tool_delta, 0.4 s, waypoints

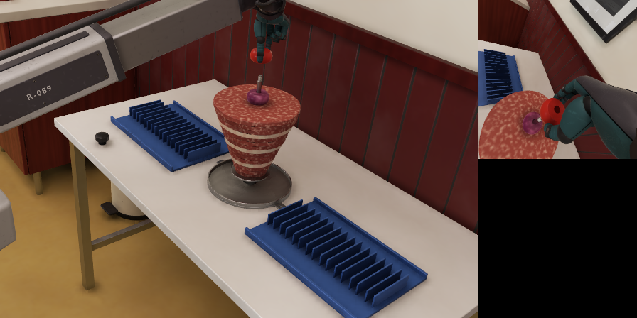R 96 494 1337, 0 100 -1, 20 1 98, 49, tips 15 16 122, 24 81 123, 6 78 123, -8 28 64, -17 31 56. Base. Camera 886, 4 52 86, 100 -7 0

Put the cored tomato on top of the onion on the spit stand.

R497497531501501500485t500515497i500499500m500487497r500500499l501500501 B500500500
